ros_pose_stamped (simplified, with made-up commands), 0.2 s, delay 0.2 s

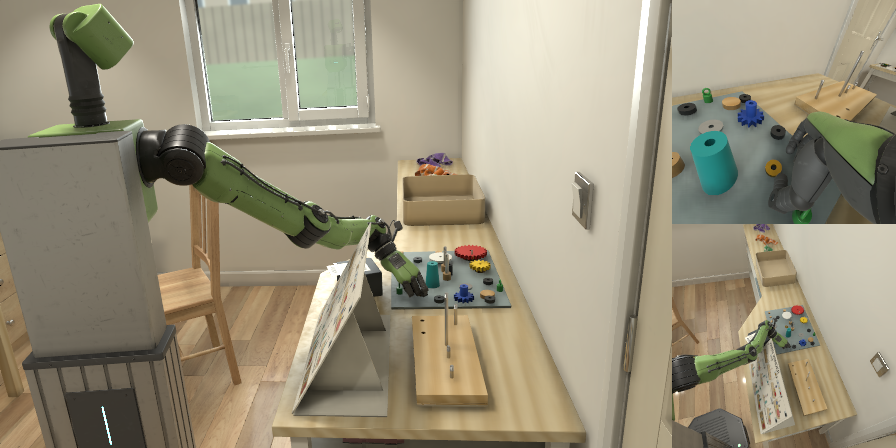R 335 -697 18, 15 -35 -93, -92 -39 0, 19, tips 17 23 107, 17 71 108, 6 44 74, -10 40 66. Base. Camera -1114 -465 737, 95 -1 -32, -3 -100 -6
pose: {position: {x: 0.3349, y: -0.6967, z: 0.0178}, orientation: {x: 0.819, y: -0.541, z: 0.161, w: 0.105}}
gripper: {position: 0.0194}
thumb: {thumb_x: 0.0170, thumb_y: 0.0227, thumb_z: 0.1067}
index: {index_x: 0.0167, index_y: 0.0708, index_z: 0.1079}
middle: {middle_x: 0.0061, middle_y: 0.0435, middle_z: 0.0745}
ring: {ring_x: -0.0100, ring_y: 0.0403, ring_z: 0.0663}
base: {forward: 0.0000, left: 0.0000, turn_left: 0.000}

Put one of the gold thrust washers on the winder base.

pose: {position: {x: 0.3400, y: -0.7036, z: 0.0157}, orientation: {x: 0.844, y: -0.501, z: 0.166, w: 0.097}}
gripper: {position: 0.0198}
thumb: {thumb_x: 0.0165, thumb_y: 0.0223, thumb_z: 0.1062}
index: {index_x: 0.0164, index_y: 0.0709, index_z: 0.1079}
middle: {middle_x: 0.0060, middle_y: 0.0437, middle_z: 0.0747}
ring: {ring_x: -0.0095, ring_y: 0.0403, ring_z: 0.0657}
base: {forward: 0.0001, left: 0.0000, turn_left: 0.001}
